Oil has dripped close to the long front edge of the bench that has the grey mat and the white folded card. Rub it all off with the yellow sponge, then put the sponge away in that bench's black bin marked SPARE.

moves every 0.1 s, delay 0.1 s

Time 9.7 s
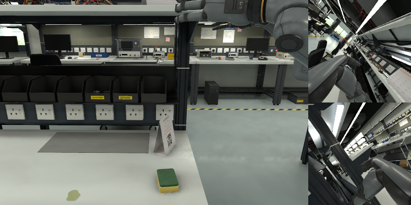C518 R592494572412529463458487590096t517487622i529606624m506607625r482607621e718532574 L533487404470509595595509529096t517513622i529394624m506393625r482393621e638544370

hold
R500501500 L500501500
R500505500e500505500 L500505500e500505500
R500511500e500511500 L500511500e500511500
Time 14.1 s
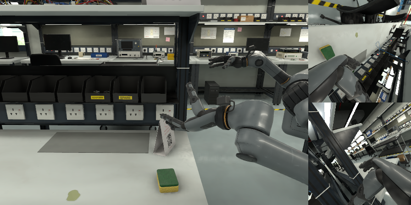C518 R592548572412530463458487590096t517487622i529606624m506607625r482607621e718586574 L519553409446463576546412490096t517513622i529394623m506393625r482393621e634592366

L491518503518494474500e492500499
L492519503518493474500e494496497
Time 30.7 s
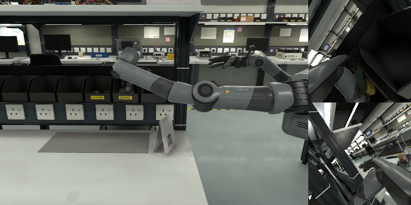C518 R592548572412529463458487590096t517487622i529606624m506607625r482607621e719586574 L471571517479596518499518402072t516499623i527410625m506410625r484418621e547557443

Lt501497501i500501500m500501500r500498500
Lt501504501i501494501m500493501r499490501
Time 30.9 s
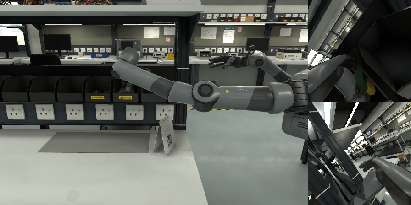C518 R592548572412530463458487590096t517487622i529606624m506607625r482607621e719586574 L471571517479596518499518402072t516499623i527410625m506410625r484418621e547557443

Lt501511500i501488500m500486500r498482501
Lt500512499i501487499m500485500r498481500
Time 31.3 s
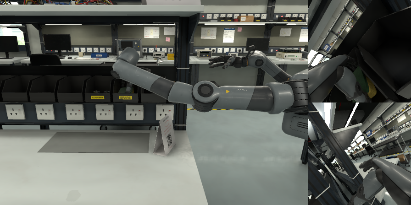C518 R592548572412530463458487590096t517487622i529606624m506607625r482607621e719586574 L471571517479596518499518402096t517510623i529397624m506396625r483399622e547557443

Lt500502500
hold
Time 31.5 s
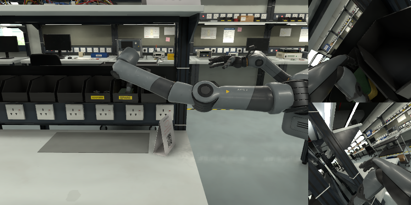C518 R592548572412530463458487590096t517487622i529606624m506607625r482607621e719586574 L471571517479596518499518402096t517514621i529395624m506392625r482395621e547557443

Li500498499
hold
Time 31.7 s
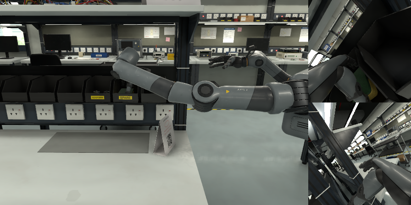C518 R592548572412530463458487590096t517487622i529606624m506607625r482607621e719586574 L471571517479596518499518402096t517514621i529397624m506393624r482394621e547557443

L500492499t500499500
L500479497502500500500
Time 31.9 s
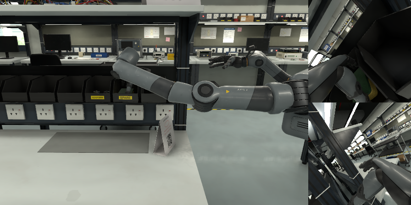C518 R592548572412530463458487590096t517487622i529606624m506607625r482607621e719586574 L471571517479596518499518402096t517514622i529398625m506393624r482394621e547556443

L500466492504500500500
L501460483505500500500
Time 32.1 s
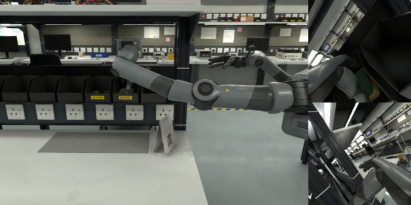C518 R592548572412530463458487590096t517487622i529606624m506607625r482607621e719586574 L471565516479596520499520402096t517513621i529398625m506393624r482394621e547553443

L501465471505501499500
L499481457504501498500e499502478
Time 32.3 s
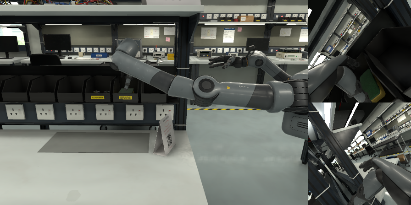C518 R592548572412529463458487590096t517487622i529606624m506607625r482607621e719586574 L471557512479595523498524403096t517513621i529398625m506393624r482394621e547550440

L498492449503501497500
L498497446502501496500
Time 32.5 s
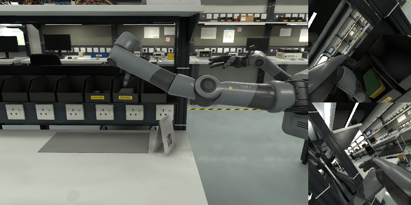C518 R592548572412529463458487590096t517487622i529606624m506607625r482607621e719586574 L471553502481595526498526404096t517513621i529398625m506393624r482394621e547552434

L499497446502501497500
L500497447502501497500
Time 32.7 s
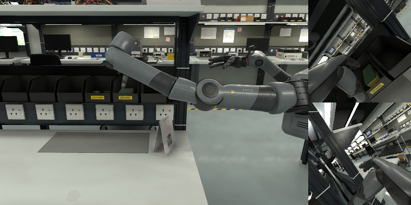C518 R592548572412530463458487590096t517487622i529606624m506607625r482607621e719586574 L471553493483595528498528404096t517513621i529398625m506393624r482394621e547552431

L500497452502500497500
L499498459501500497500
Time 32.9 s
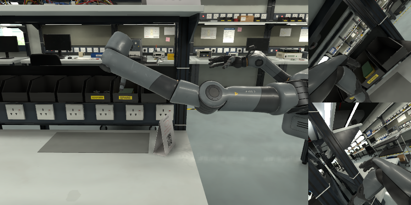C518 R592548572412529463458487590096t517487622i529606624m506607625r482607621e719586574 L471552482485594530498530405096t517513621i529398625m506393624r482394621e547553425

L499499472
L500499489
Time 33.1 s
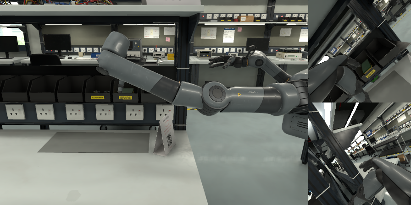C518 R592548572412529463458487590096t517487622i529606624m506607625r482607621e719586574 L470551472487594531499531405096t517513621i529398625m506393624r482394621e548552421

R500500501 L501500498500500500500
hold
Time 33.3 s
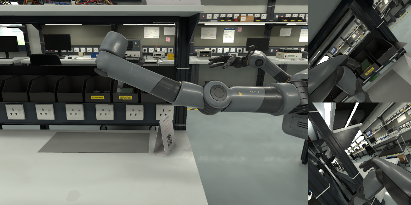C518 R592548572412530463458487590096t517487622i529606624m506607625r482607621e719586574 L470551469487594531499531405096t517513621i529398625m506393624r482394621e548551420

hold
hold
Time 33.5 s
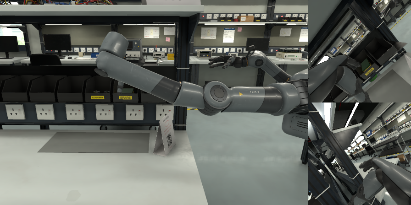C518 R592548572412530463458487590096t517487622i529606624m506607625r482607621e719586574 L470551469487594531499531405096t517513621i529398625m506393624r482394621e548552420

L500500501
hold
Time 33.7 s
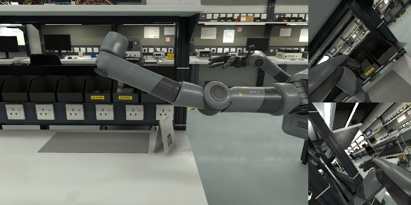C518 R592548572412530463458487590096t517487622i529606624m506607625r482607621e719586574 L470551469487594531499531405096t517513621i529398625m506393624r482394621e548551420

hold
hold
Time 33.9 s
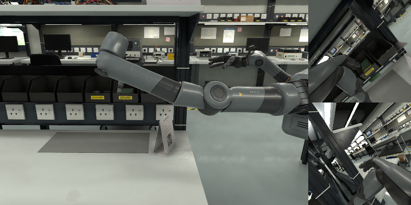C518 R592548572412530463458487590096t517487622i529606624m506607625r482607621e718586574 L470551470487594531499531405096t517513621i529398625m506393624r482394621e548551420

hold
hold
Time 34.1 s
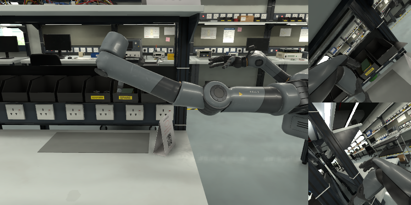C518 R592548572412530463458487590096t517487622i529606624m506607625r482607621e718586574 L470551470487594531499531405096t517513621i529398625m506393624r482394621e548551420

hold
hold
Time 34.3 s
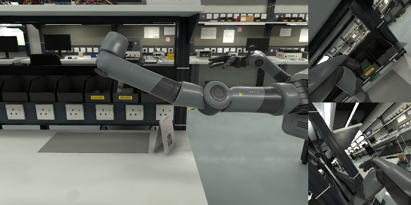C518 R592548572412530463458487590096t517487622i529606624m506607625r482607621e718586574 L470551470487594531499531405096t517513621i529398625m506393624r482394621e548551420

hold
hold
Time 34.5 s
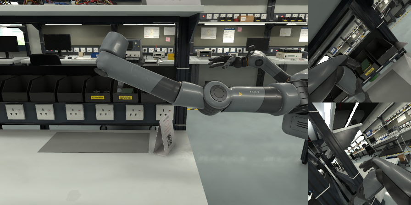C518 R592548572412530463458487590096t517487622i529606624m506607625r482607621e718586574 L470551470487594531499531405096t517513621i529398625m506393624r482394621e548551420

hold
hold
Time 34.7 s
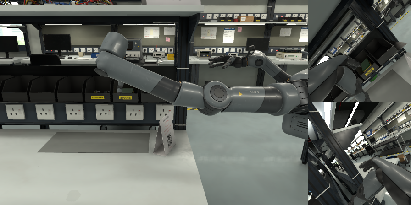C518 R592548572412530463458487590096t517487622i529606624m506607625r482607621e718586574 L470551470487594531499531405096t517513621i529398625m506393624r482394621e548551420

done
